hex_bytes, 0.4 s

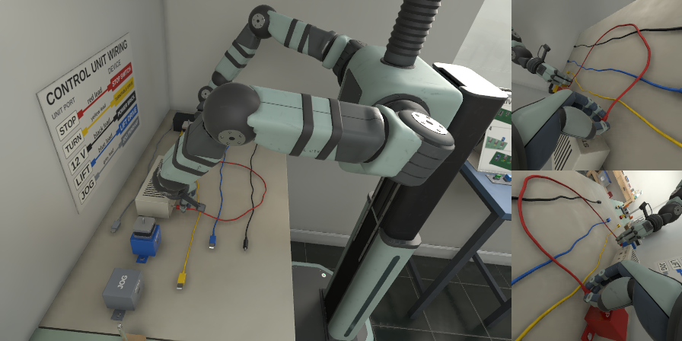R -121 627 865, -13 99 3, -3 2 -100, 4, tips 12 29 105, 21 45 106, 5 47 105, -8 35 49. L -129 625 608, -12 99 1, -24 -2 -97, 5, tips 13 -31 105, 19 -49 105, 4 -49 106, -8 -36 47. Base. Camera 660, 7 61 79, 99 -11 0

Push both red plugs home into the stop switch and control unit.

79C7E07D7800800800FFF8037D481180381080080380C8138008008007AC8307D47FF808804FFF800800800800800800800800800800800800800800800
